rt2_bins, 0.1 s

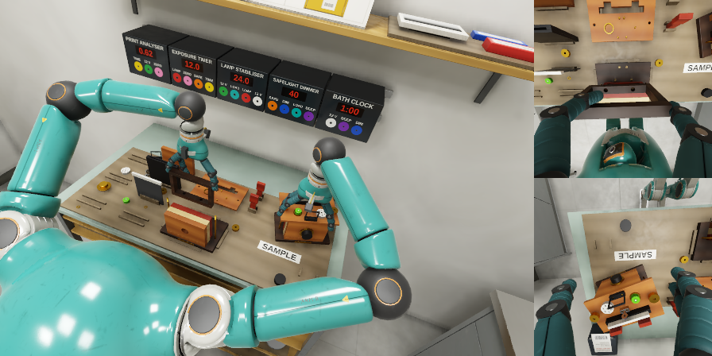R 427 -347 226, 0 0 -100, 0 100 0, 126, tips 0 -75 146, 12 74 147, -12 74 147. L 416 -2 243, 0 0 -100, -9 -100 0, 112, tips 0 70 145, 12 -35 147, -12 -84 141. Base. Camera -101 -327 823, 72 15 -68, 32 -94 13

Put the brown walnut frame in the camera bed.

0 128 128 128 128 128 128 0 128 128 128 128 128 128 128 128 128 128 127 118 128 128 128 59 128 128 128 128 128 128 128 129 128 128 128 128
